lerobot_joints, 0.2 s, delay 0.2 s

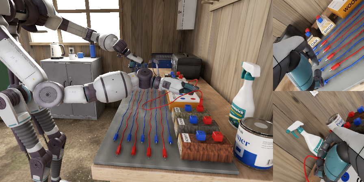R joints 42 5 -27 70 -47 -48 149, 955 -116 128, 93 29 -23, 30 -95 1, 0, tips 24 46 133, 27 70 136, 8 56 78. L joints 55 67 -67 114 26 -64 54, 641 390 79, 9 25 -96, -100 0 -9, 3, tips 24 -41 133, 27 -76 136, 8 -54 93. Torso joints 567. Base. Camera 741 -882 377, -9 94 -33, 100 9 0
{"right_j1.pos": 41.6, "right_j2.pos": 5.4, "right_j3.pos": -27.4, "right_j4.pos": 70.2, "right_j5.pos": -47.4, "right_j6.pos": -48.1, "right_j7.pos": 148.9, "right_grip.pos": 0, "right_thumb_x.pos": 24.0, "right_thumb_y.pos": 46.1, "right_thumb_z.pos": 132.8, "right_index_x.pos": 27.3, "right_index_y.pos": 70.3, "right_index_z.pos": 135.6, "right_middle_x.pos": 8.4, "right_middle_y.pos": 55.8, "right_middle_z.pos": 78.4, "left_j1.pos": 55.3, "left_j2.pos": 67.2, "left_j3.pos": -66.9, "left_j4.pos": 114.0, "left_j5.pos": 26.4, "left_j6.pos": -64.3, "left_j7.pos": 53.9, "left_grip.pos": 3, "left_thumb_x.pos": 23.9, "left_thumb_y.pos": -41.3, "left_thumb_z.pos": 133.0, "left_index_x.pos": 26.8, "left_index_y.pos": -75.8, "left_index_z.pos": 135.6, "left_middle_x.pos": 8.5, "left_middle_y.pos": -54.2, "left_middle_z.pos": 93.0, "t1.pos": 566.6, "forward.pos": 0.0, "left.pos": 0.0, "turn_left.pos": 0.0}

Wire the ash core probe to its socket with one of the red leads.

{"right_j1.pos": 43.6, "right_j2.pos": 3.0, "right_j3.pos": -27.7, "right_j4.pos": 61.6, "right_j5.pos": -56.6, "right_j6.pos": -44.4, "right_j7.pos": 160.2, "right_grip.pos": 0, "right_thumb_x.pos": 27.7, "right_thumb_y.pos": 68.4, "right_thumb_z.pos": 119.9, "right_index_x.pos": 32.0, "right_index_y.pos": 49.6, "right_index_z.pos": 121.8, "right_middle_x.pos": 8.4, "right_middle_y.pos": 55.8, "right_middle_z.pos": 78.5, "left_j1.pos": 55.3, "left_j2.pos": 67.3, "left_j3.pos": -66.9, "left_j4.pos": 114.1, "left_j5.pos": 26.3, "left_j6.pos": -64.3, "left_j7.pos": 53.9, "left_grip.pos": 3, "left_thumb_x.pos": 23.9, "left_thumb_y.pos": -41.5, "left_thumb_z.pos": 132.9, "left_index_x.pos": 26.9, "left_index_y.pos": -76.6, "left_index_z.pos": 135.6, "left_middle_x.pos": 8.5, "left_middle_y.pos": -54.2, "left_middle_z.pos": 93.2, "t1.pos": 566.4, "forward.pos": 0.1, "left.pos": 0.0, "turn_left.pos": 0.0}
